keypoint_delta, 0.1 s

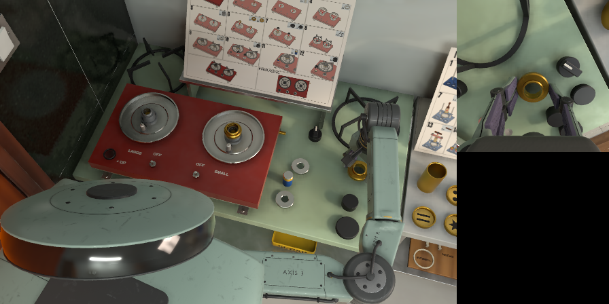R 299 1123 578, 0 100 0, 59 0 -81, 58. Base. Camera 1918, -4 87 49, 100 5 0

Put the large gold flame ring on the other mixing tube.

R496456501506500493495500508 B500500500
